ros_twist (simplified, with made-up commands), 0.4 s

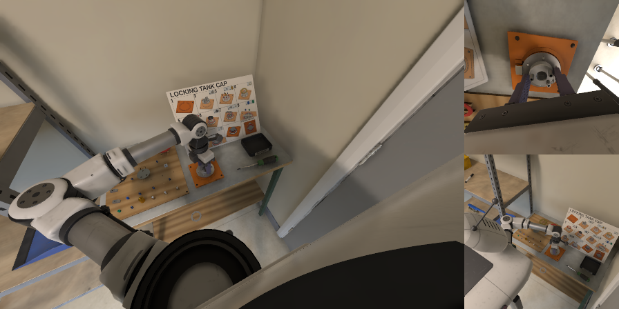R 650 -84 844, -1 0 -100, -94 -35 1, 48. Base. Camera 241 -32 1394, 59 -27 -76, -41 -91 0

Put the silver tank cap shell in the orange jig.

twist: {linear: {x: 0.003, y: -0.001, z: -0.002}, angular: {x: 0.00, y: -0.01, z: 0.00}}
gripper: {position: 0.038}
cmd_vel: {linear: {x: 0.000, y: 0.000}, angular: {z: 0.000}}
